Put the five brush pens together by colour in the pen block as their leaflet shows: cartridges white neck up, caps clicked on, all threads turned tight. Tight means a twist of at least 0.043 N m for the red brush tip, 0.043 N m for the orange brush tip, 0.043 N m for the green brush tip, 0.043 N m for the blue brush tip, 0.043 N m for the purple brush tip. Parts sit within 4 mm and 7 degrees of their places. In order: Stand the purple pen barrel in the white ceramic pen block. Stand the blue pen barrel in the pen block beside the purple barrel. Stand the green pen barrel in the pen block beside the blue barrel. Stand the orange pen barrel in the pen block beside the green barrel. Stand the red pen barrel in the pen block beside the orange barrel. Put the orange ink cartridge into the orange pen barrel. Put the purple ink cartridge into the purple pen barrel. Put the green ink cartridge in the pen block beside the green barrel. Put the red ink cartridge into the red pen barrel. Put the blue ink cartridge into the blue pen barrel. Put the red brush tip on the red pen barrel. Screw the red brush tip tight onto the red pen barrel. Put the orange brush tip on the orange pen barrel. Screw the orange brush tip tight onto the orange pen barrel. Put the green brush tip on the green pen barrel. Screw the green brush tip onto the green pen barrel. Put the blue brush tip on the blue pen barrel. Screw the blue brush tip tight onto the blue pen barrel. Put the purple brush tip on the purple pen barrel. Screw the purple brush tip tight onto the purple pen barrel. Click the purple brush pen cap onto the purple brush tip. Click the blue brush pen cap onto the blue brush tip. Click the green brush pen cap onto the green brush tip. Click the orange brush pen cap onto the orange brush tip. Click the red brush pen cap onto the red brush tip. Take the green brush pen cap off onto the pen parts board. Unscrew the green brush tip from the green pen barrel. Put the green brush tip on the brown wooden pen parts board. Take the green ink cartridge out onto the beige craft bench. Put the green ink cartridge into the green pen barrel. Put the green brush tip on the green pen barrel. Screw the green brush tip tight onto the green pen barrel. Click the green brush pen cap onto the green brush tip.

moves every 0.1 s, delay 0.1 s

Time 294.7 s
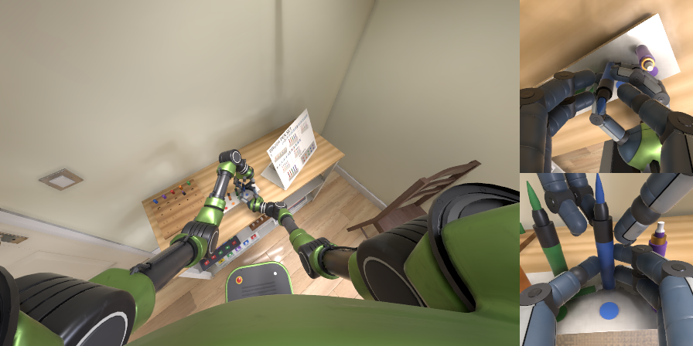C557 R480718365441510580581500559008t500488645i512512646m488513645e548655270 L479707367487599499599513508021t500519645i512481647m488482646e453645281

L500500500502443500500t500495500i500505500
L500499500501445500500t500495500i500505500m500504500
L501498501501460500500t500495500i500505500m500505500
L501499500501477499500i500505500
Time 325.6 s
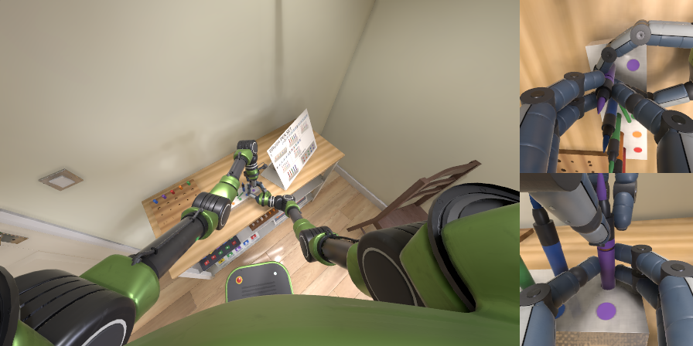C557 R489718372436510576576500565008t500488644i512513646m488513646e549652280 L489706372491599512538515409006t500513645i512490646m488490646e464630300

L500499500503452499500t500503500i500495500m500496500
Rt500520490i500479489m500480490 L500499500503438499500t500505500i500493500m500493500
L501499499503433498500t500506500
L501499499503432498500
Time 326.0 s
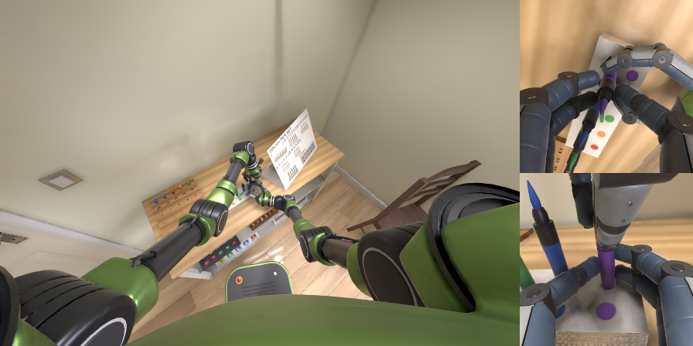C557 R489718372436510576576500565008t500488644i512512646m488513646e549652280 L489706373485599508583517446017t500518645i512484646m488484646e461634296

L500499499504432498500t500501500
L500499500504432499500
L499499500504432499500t500497501i500503501m500503501
L499499500504433499500t500497501i500504501m500504501
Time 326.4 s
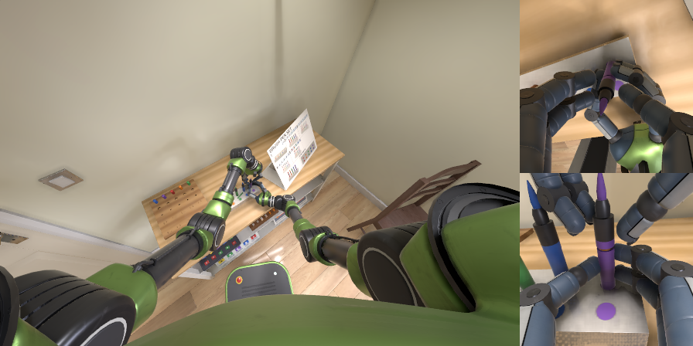C557 R489718372436510576576500565008t500488644i512512646m488513646e549652280 L489706373484599497594516528021t500520645i512482646m488482646e458641287

L500499500504436499500t500496500i500504500m500505500
L501500501503454499500t500495500i500506500m500506500
L501499501502474499500t500495500i500505500
L501500500501492500500t500495500i500504500
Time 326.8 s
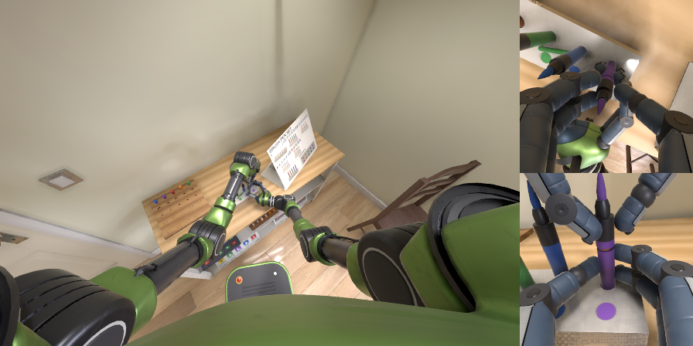C557 R489718372436510576576500564008t500488644i512512646m488513646e549652280 L489706374490599491554513583011t500515645i512487647m488487647e459644282

L501500499501505501500t500498499i500501499m500503499
L501500498499528501500t500496497i500503498m500506497
L501500497498550501500t500495497i500504497
L501499496497563501500i500505498
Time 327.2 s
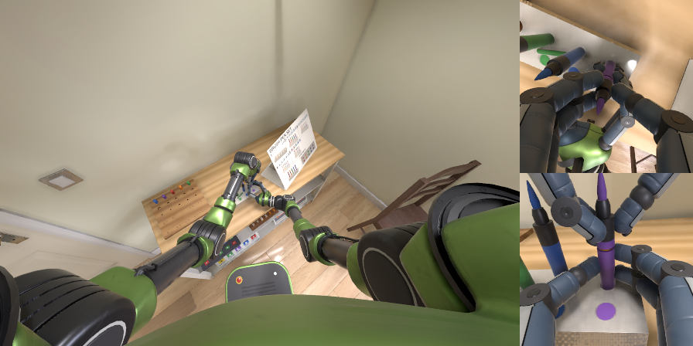C557 R489718372436510576576500564008t500488644i512512646m488513646e549652280 L490707374487599492566514574006t500513644i512489646m488489646e459644282

L501499497497568500500t500493497i500505498m500506498
L501499497497569500500t500492497i500506498
L501498496497569500500t500491496i500507497m500507497
L500498496497568501500t500490496m500508497
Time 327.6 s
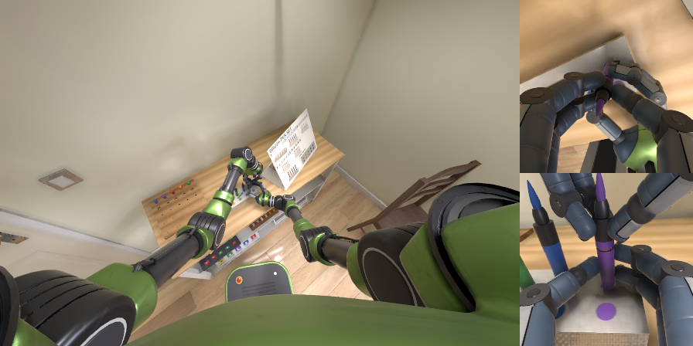C557 R489718372436510576576500565008t500488644i512512646m488513646e549652280 L490707373483599502599517499004t500512644i512490645m488490646e459640288

L499498497496568501500i500507497
L498498497496569501500
L498498497496565501500t500493497i500505498m500506497
L499498497497547501500t500498499i500502499m500502499
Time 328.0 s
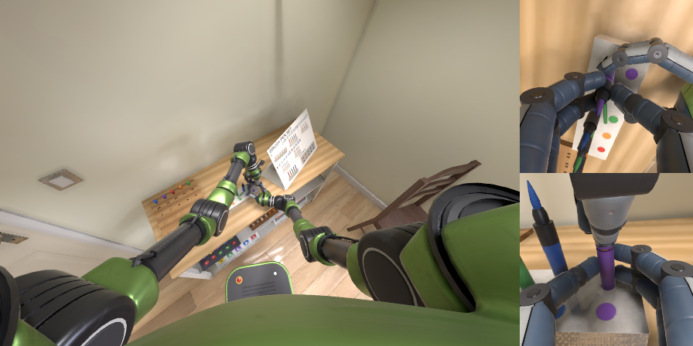C557 R489718372436510576576500565008t500487644i512512646m488513646e549652279 L489707372488599511563517424004t500511644i512491645m488491646e461634296

L499498498498526500500t500501500i500499500m500499500
L499498499499508500500t500502500i500498500m500498500
L499498500500494500500t500503500i500497500m500497500
L500498501502472500500t500504500i500496500m500496500
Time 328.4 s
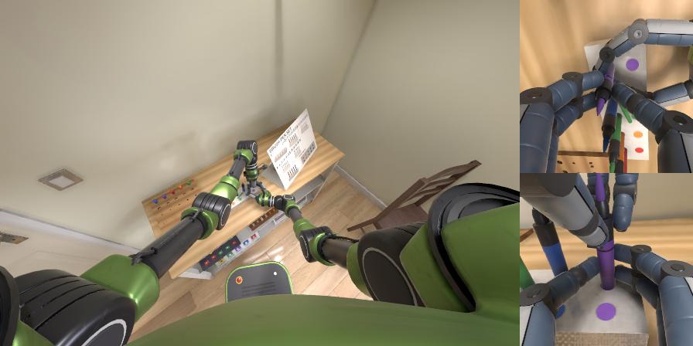C557 R489718372436510576576500565008t500488644i512512646m488513646e549652279 L489707372491599512536515408008t500514644i512488646m488489646e464630300

L501499501503451500500i500496500m500496500
L501499500503437499500t500502500
L501499499503432498500i500498500m500496500
L500499499503431498500t500501501i500498501
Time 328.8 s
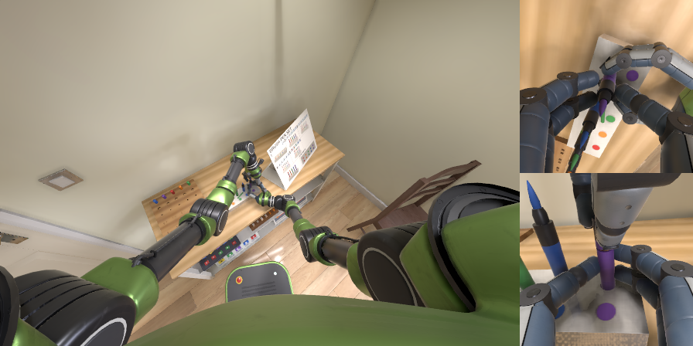C557 R489718372436510576576500565008t500488644i512512646m488513646e549652279 L489706373485598508582517445015t500517644i512484646m488484646e461634296

L500499500504431498500t500502501i500498501
L500499500504432499500i500498501
Rt500520491 L500499500504432499500t500497500i500503500m500504500
L500499500504432499500t500496500i500505500
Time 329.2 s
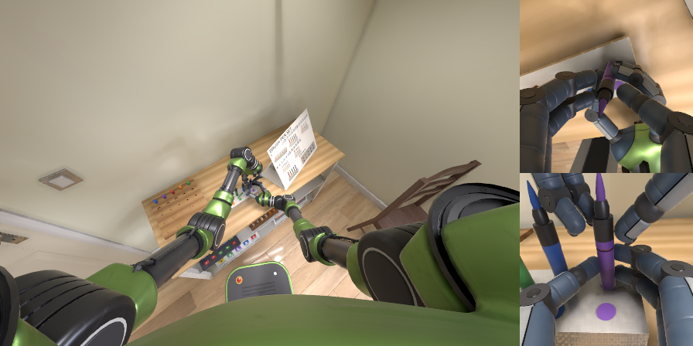C557 R489718372436510576576500564008t500488644i512512646m488513646e549652280 L489706373483599498597517517019t500519645i512483646m488482646e459641287

L500499500504435499500t500496500m500504500
L501499501504453499500t500496500i500505500m500504500
L501499501503474499500t500501500m500504500
L501500500501492500500t500498500i500501500m500501500
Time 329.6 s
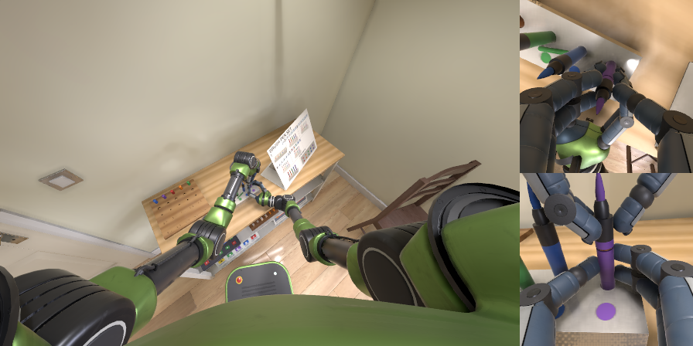C557 R489718372436510576576500564008t500487644i512512646m488512646e549652280 L489706374489599491554513583009t500514645i512488647m488487646e459644282

L500500499500505500500t500494498i500504498m500504498
L501500498499528501500t500489496i500508497m500507497
L501500497498549501500t500489495i500509496m500509496
L501499496497563501500i500509497m500509497
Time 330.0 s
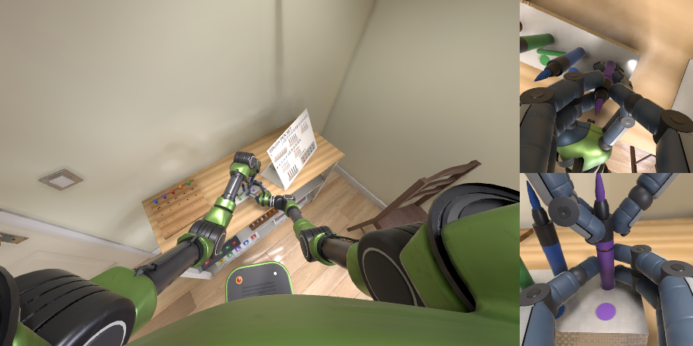C557 R489718372436510576576500564008t500487644i512512646m488512645e549652280 L490707374487599492566514574005t500511644i512490646m488488646e459644282

L501499496497568500500t500490496
L501499496497569500500
L500499497497569500500
L499499497497569501500
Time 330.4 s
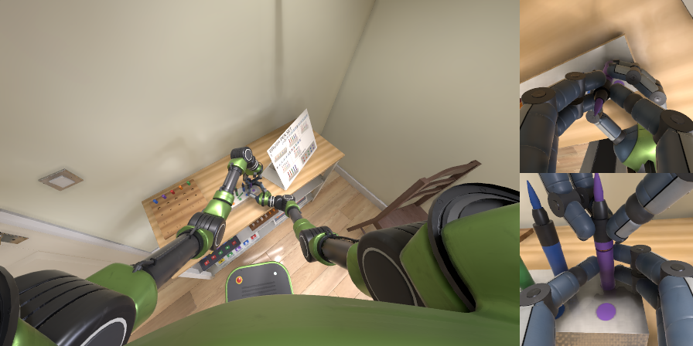C557 R489718372436510576576500565008t500487644i512512646m488512645e549652280 L490707373483599502599517499003t500511644i512491646m488489646e459641287

L499498497496569501500
L498498497496568501500
L498498497496565501500i500507497
L498498498497547501500t500495498i500503498m500504498
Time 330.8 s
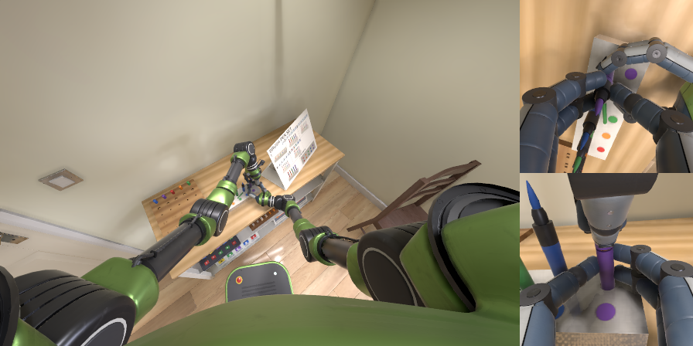C557 R489718372436510576576500564008t500487645i512512646m488512645e549652280 L490707372488599511563516424003t500511644i512491646m488489646e461634296

L499498498498526501500t500503500i500495500m500497500
L499498500500508501500t500508502i500491501m500493501
L499498500501495500500t500509501i500491501m500492501
L499499501502472500500i500493501m500493501
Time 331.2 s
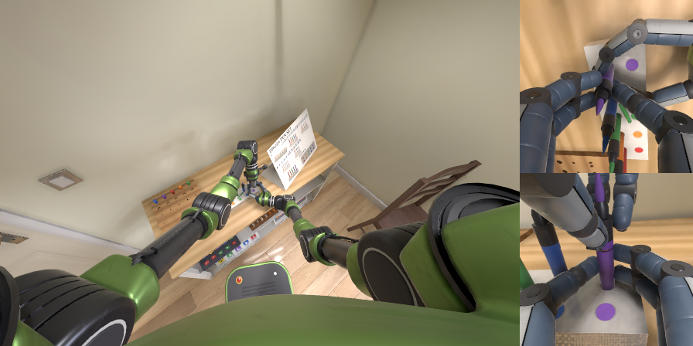C557 R489718372436510576576500564008t500487645i512511645m488512645e549652279 L489707372491599512535515408010t500514645i512487646m488486646e464630300

L500499500502450500500t500503500i500497500m500497500
L501499500503437499500
L501499500503433498500
L500499500504432498500
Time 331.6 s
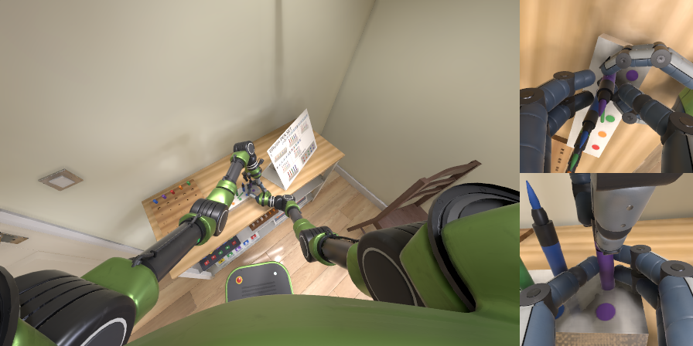C557 R489718372436510576576500564008t500487645i512511645m488512645e549652279 L489706373485599508582517445022t500520645i512481647m488481647e461634296

L500499500504431498500
L500499500504431499500
L500499500504431499500t500496500i500504500m500504500
L499499500504432499500t500495500i500505500m500505500
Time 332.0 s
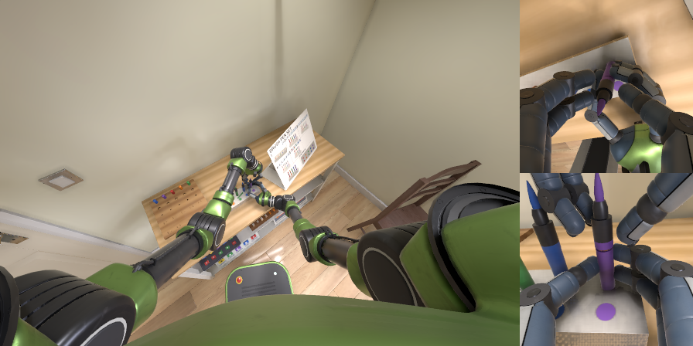C557 R489718372436510576576500564008t500487645i512511645m488512645e549652280 L489706373483599497595517528022t500520645i512481647m488481647e459641287

L499499500504435498500i500505500m500505500
L501499500504453498500t500495500i500505500m500505500
L501499501503473499500t500495500i500505500m500505500
Lt500499500i500501500m500501500
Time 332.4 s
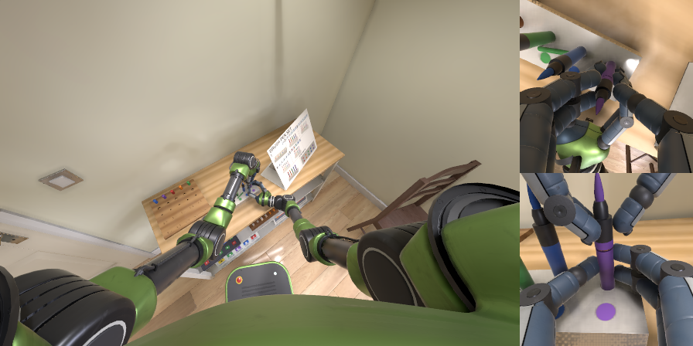C557 R489718372436510576576500564008t500487645i512512646m488512645e549652280 L489706374490599491554513584010t500514645i512487647m488487647e459644281

Lt500496498i500504498m500504498
Lt500491496i500507497m500508497
L500499499t500489495i500509496m500510496
hold
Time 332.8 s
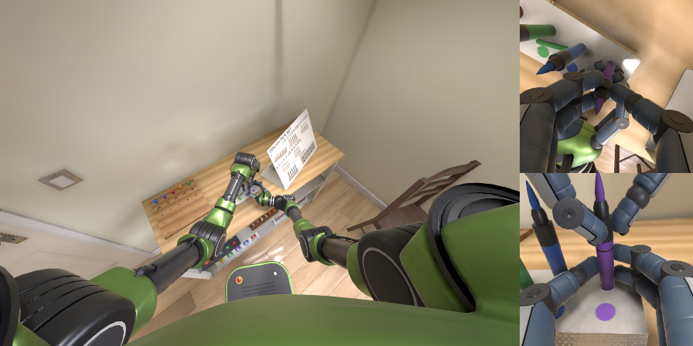C557 R489718372436510576576500564008t500487645i512511645m488512645e549652280 L489707374490599491549512586005t500511644i512489646m488489646e459644281

Lt500490496i500508497
L500498499500502500500
L500499499500509500500i500508497
L501499498498529501500
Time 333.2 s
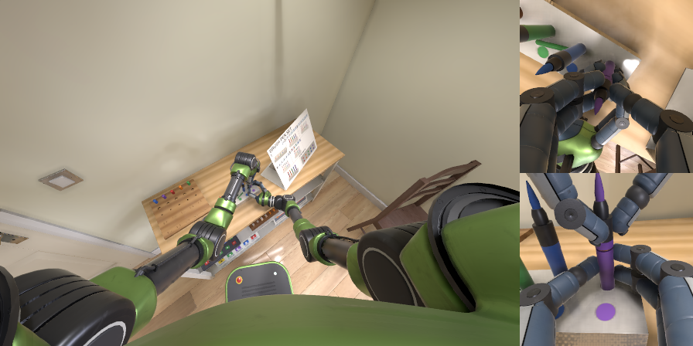C557 R489718372436510576576500564008t500487645i512511645m488512645e549652280 L489707374490599491551512585004t500510644i512490646m488489646e459644281

L501499497497549501500
L501499496497563501500
L501499497497567500500
L501499497497569500500
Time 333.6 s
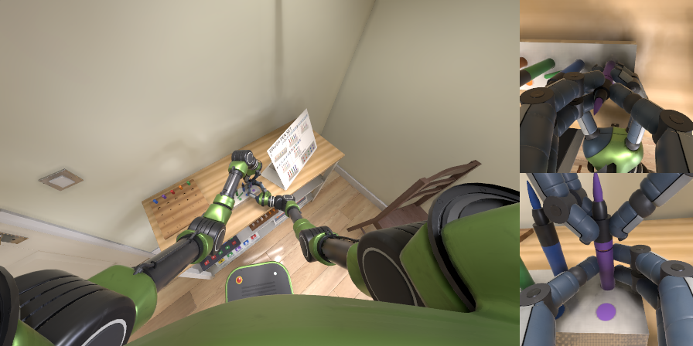C557 R489718372436510576576500564008t500487645i512511645m488512645e549652280 L490707373484599496590516541004t500510644i512490646m488489646e459643284

L500499497497569500500
L499499496497569501500
L498499497497569501500
L498498497496569501500
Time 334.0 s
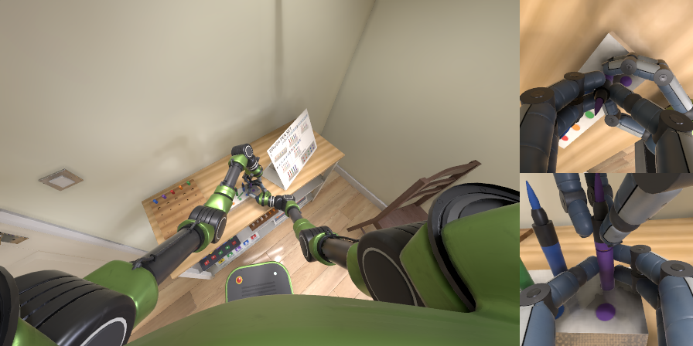C557 R489718372436510576576500564008t500487645i512511645m488512645e549652280 L490707372484598507589517457003t500510644i512490646m488489646e460637292

L498498497496565501500t500493497i500506498m500506498
L498498497497547501500t500497499i500502499m500502499
L499498498498526501500t500501500i500499500m500499500
R500499497 L499498499499508501500t500502500i500498500m500498500
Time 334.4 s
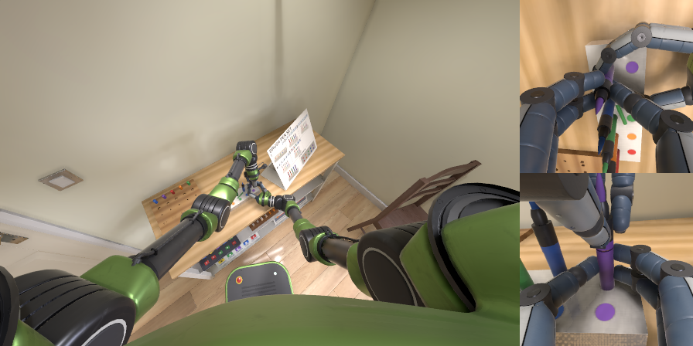C557 R489718372436510576577500564008t500487645i512511645m488512645e549652280 L489707372491599513539515409005t500511644i512489646m488489646e463631299

L499498500500495501500t500503500i500497500m500497500
L499499501501472500500t500504500i500496500m500496500
L500499501503451500500t500506500i500494500m500494500
L500499500503437499500t500506500
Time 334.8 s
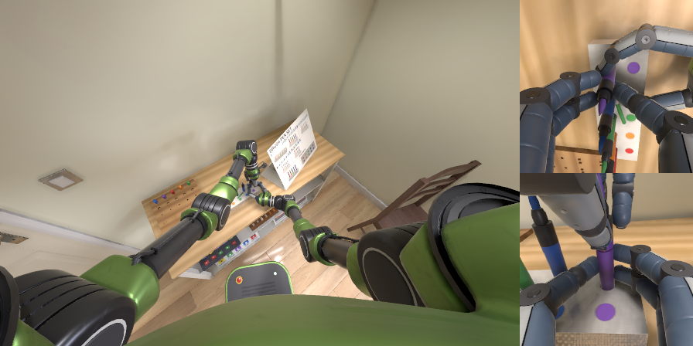C557 R489718372436510576576500564008t500487645i512511645m488512645e549652279 L489706372490599512546515412012t500515645i512487646m488486646e463630300

L500499499503432498500t500504501
L500499499503431498500t500501501
L500499499504431498500
L500499500504431499500
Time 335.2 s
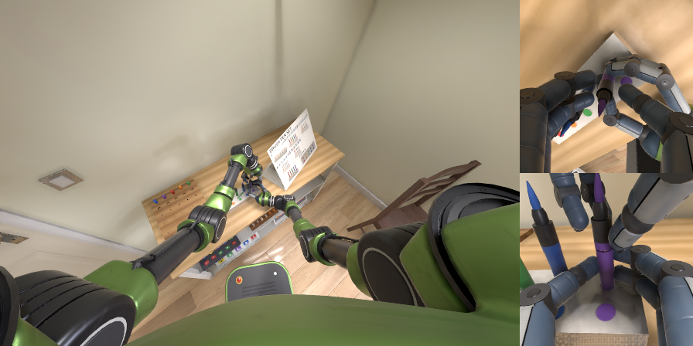C557 R489718372436510576576500564008t500487645i512511645m488512645e549652279 L489707373483599504595517474022t500520645i512482646m488481646e460637292

L500499500504432499500t500496500i500503501m500503501
L499499500504432499500t500495500i500504501m500504501
L499499500504435499500t500495500i500504500m500504500
L501499500504453499500t500495500i500506500m500506500
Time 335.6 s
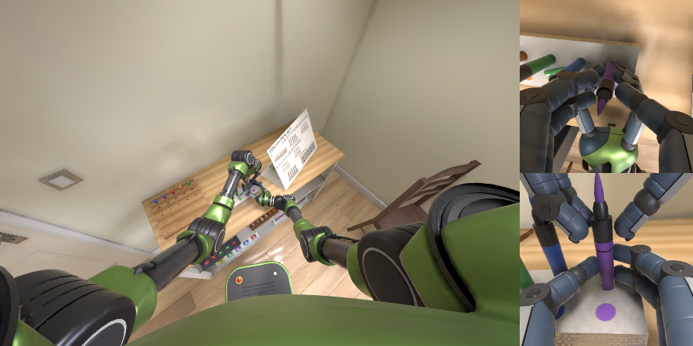C557 R489718372436510576576500564008t500487645i512511645m488512645e549652280 L489706373486599492575515565015t500516646i512484647m488484647e458643284

L501499501503474499500t500498500i500502500m500503500
L501500500501492500500t500496499i500504499m500504499
L501500499500506500500t500492496i500506497m500506497
L501500498499528501500t500489495i500509496m500509496
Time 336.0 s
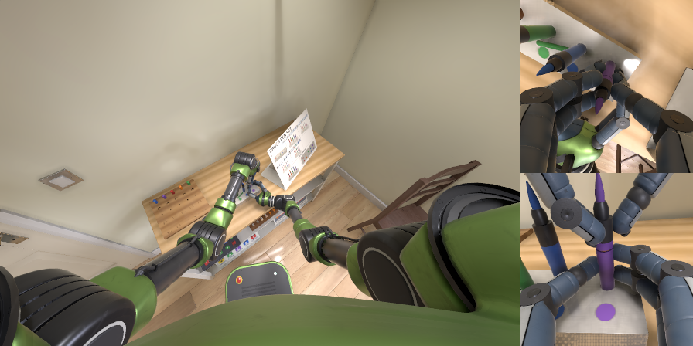C557 R489718372436510576576500564008t500487645i512511645m488512645e549652280 L489707374490599491550513586008t500513646i512488647m488487647e459644281

L501500497498549501500t500491496m500508497
L501499496497563501500
L501499496497568501500t500491496i500508497m500507497
L501499497497569500500t500490496
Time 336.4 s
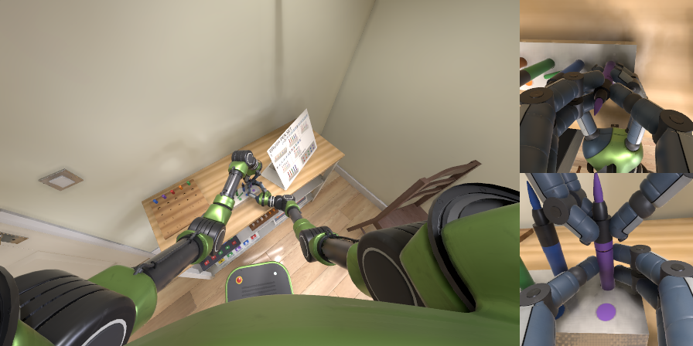C557 R489718372436510576576500564008t500487645i512511645m488512645e549652280 L490707373484599496590516541004t500510644i512490646m488489646e459643284

Rt500522490m500482492 L501499497497569500500i500508497
L500498497496569500500
L499498497496568501500
L498498497497568501500
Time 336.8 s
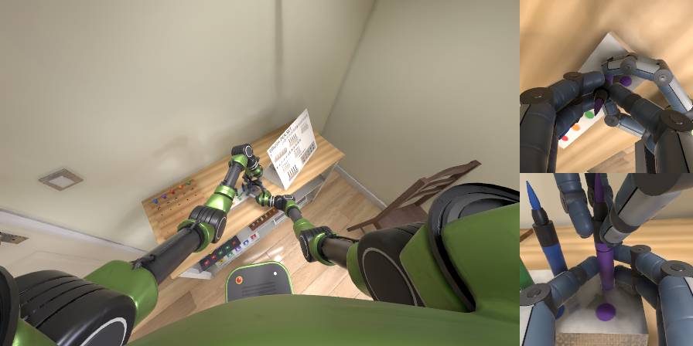C557 R489718372436510576576500564008t500487645i512511645m488512645e549652280 L490707372485599507589517457003t500510644i512490646m488489646e460637292

L498498497497565501500t500493497i500506498m500506498
L498498498497548501500t500498499i500502499m500502499
L499498499498527501500t500501500i500499500m500499500
L499498500499508501500t500502500i500498500m500498500
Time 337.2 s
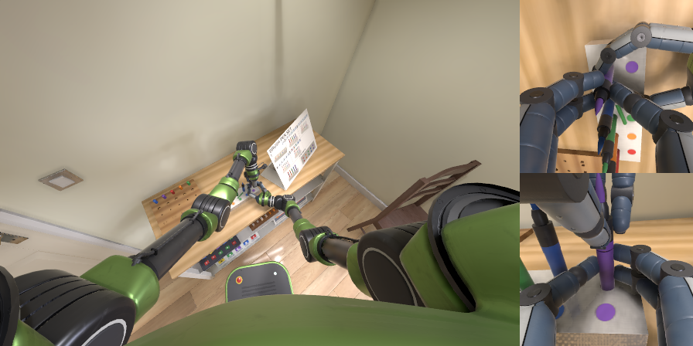C557 R489718372436510576577500564008t500487645i512511645m488512645e549652279 L489707372491599513539515409005t500511644i512489646m488489646e463631299

L499498500500494501500t500503500i500497500m500497500
L499498501502472500500t500504500i500496500m500495500
L500499501503450499500t500506500i500495500m500494500
L500500500503437499500t500506501i500495501m500496501
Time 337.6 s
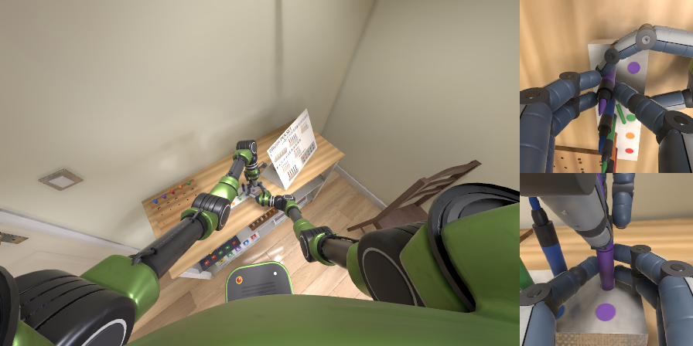C557 R489718372436510576576500564008t500487645i512511645m488512645e549652279 L489707373489599512553516416013t500516645i512486646m488485646e463630300

L501499499503432499500
L500499499503432498500t500501501
L500499499504431498500i500499500
L499499500504431498500
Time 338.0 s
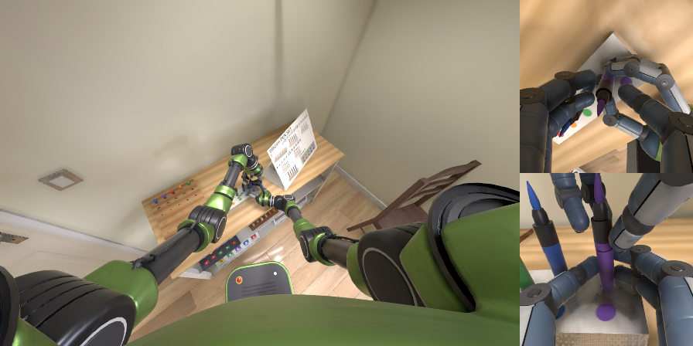C557 R489718372436510576576500564008t500487645i512511645m488512645e549652279 L489707373483599503597517485021t500520646i512482647m488482647e460637292

L500499500504431499500t500495500i500505500m500504500
L500499500504432499500t500494500m500505500
L500499500504436499500t500494500i500505500m500505500
L501499501504453499500t500495500i500505500m500505500
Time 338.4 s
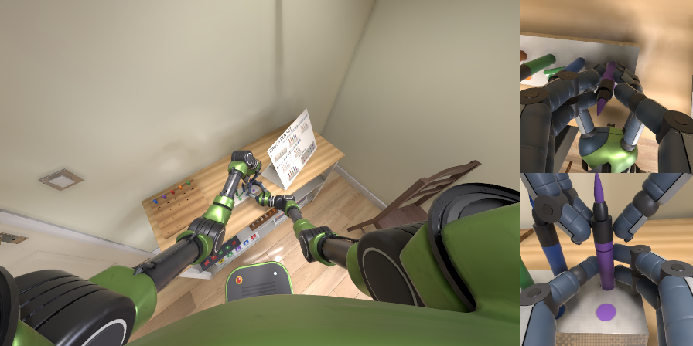C557 R489718372436510576576500564008t500487645i512511645m488512645e549652280 L489707373487599492575515565013t500515646i512485647m488485647e458643284

L501499501503473499500t500497499i500502499m500502499
L501500500501489500500t500493497i500506498m500506498
Lt500489495i500509497m500509497
L500499499t500489494i500510496m500510496
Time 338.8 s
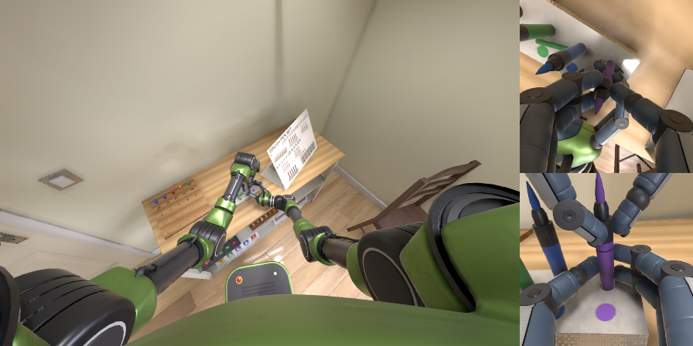C557 R489718372436510576576500564008t500487645i512511645m488512645e549652280 L489707374490599491549512586006t500511645i512488646m488488646e459644281

Lt500489495
hold
Lt500490496
hold
hold
L500498498
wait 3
L500498499500503500500
L500498498500509500500
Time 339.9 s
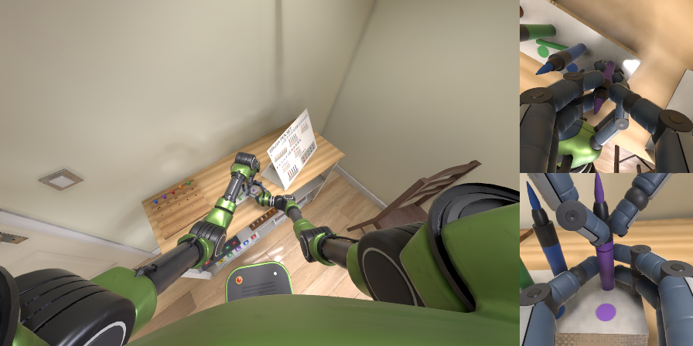C557 R489718372436510576576500564008t500487645i512511645m488512645e549652279 L489707374490599491549513586004t500510644i512489646m488489646e459644281

Rt500522489i500481491 L501498498499529501500
L501499497498549501500
L502499497497563501500
L501498496496568500500
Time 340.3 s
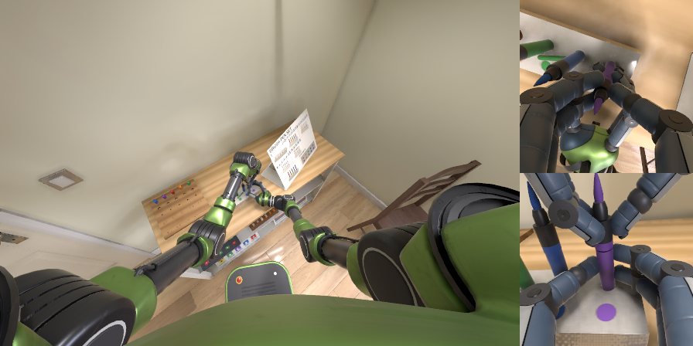C557 R489718372436510576576500564008t500487645i512511645m488512645e549652279 L490707373486599493573515567004t500510644i512489646m488489646e459644282

L501498497496569500500
L500498497497569500500
L499498497497568500500
L499498497497568501500
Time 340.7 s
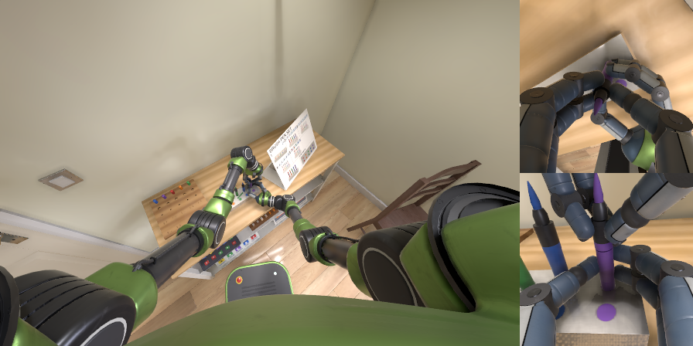C557 R489718372436510576576500564008t500487645i512511645m488512645e549652279 L490707373483599503598517488003t500510644i512490646m488489646e459639290

L498498497497568501500
L498498498497565501500t500492497i500506498m500506498
L498498498497548501500t500497499i500502499m500502499
L499498499498527501500t500501500i500499500m500499500
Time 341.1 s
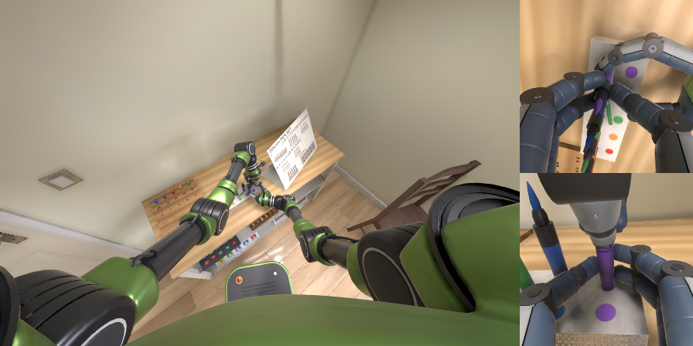C557 R489718372436510576576500564008t500487645i512511646m488512645e549652279 L489707372489599512555516418003t500510644i512490646m488489646e462632298

L499498500499508501500t500502500i500498500m500498500
L499498500500494501500t500503500i500497500m500497500
L499498501502472500500t500504500i500496500m500496500
L500499501503451500500t500506500i500495500m500494500
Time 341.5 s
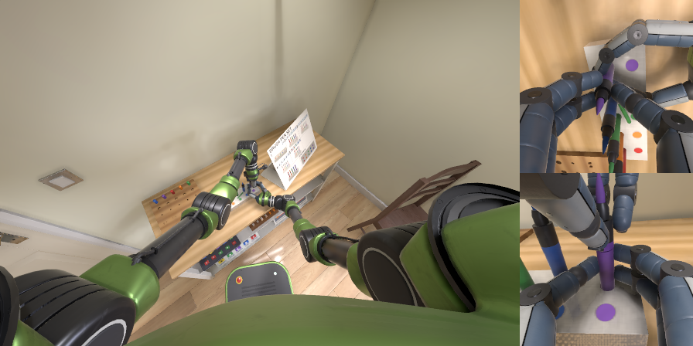C557 R489718372436510576576500564008t500487645i512511646m488512645e549652279 L489707372492599512536514408008t500513645i512488646m488488646e463630300

L500500500503437499500t500506500i500495500
L500499499503432499500
L500499499503431498500t500501500
L500499500504431498500
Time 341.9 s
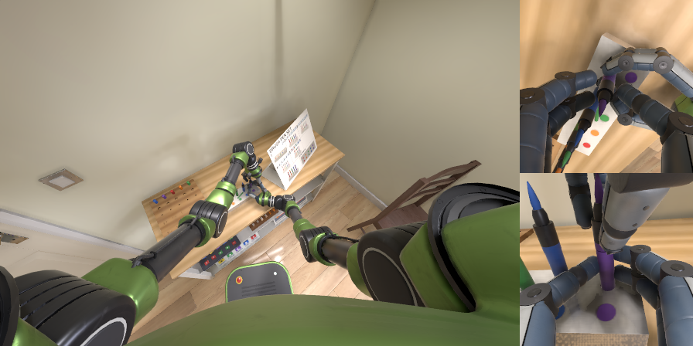C557 R489718372436510576576500564008t500487645i512511646m488512645e549652279 L489707373484598507587517454021t500520645i512482646m488482646e460636294

L500499500504431498500
L500499500504432499500t500497500i500503500m500503500
L499499500504432499500t500496500m500504500
L500499500504435499500i500504500m500504500
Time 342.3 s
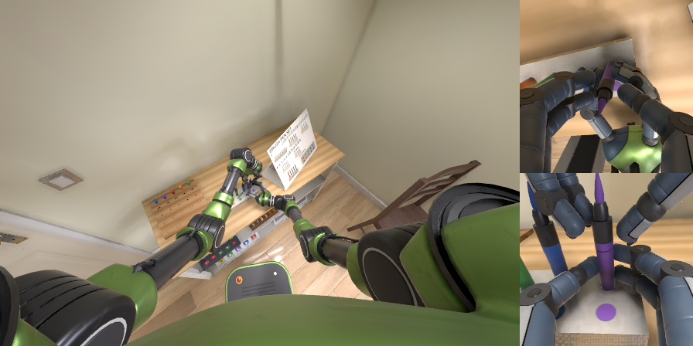C557 R489718372436510576576500564008t500487645i512511646m488512645e549652280 L489706373484599496591516538020t500519645i512482646m488482646e458642285

L501500501504453499500t500496500i500504500m500504500
L501499502503474499500t500496500m500504500
L501500500501492500500t500496500i500504500m500504500
L500500499500506501500t500501500i500499500m500499500
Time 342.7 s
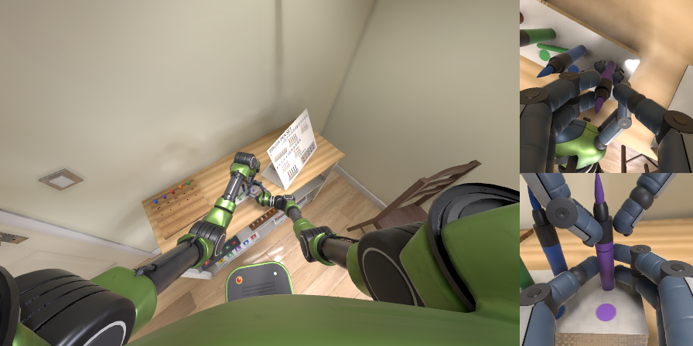C557 R489718372436510576576500564008t500487645i512511646m488512645e549652280 L489707374490599491552513585011t500514645i512486646m488486646e459644281

L501500497499528501500t500498499i500501499m500502499
L501500497498549501500t500495498i500504499m500505498
L501499497497563501500t500496498i500503499m500504499
L501499497497568501500t500496498i500504499m500503499
